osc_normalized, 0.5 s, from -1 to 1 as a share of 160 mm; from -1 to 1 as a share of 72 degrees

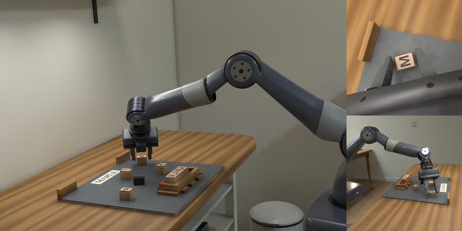R 738 94 40, 38 -47 -80, -78 -63 0, 42. Camera -229 1290 485, 56 -81 -20, -83 -56 -5

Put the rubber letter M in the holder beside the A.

[0.004, 0.002, 0.019, 0.000, 0.000, 0.000, 0.64]
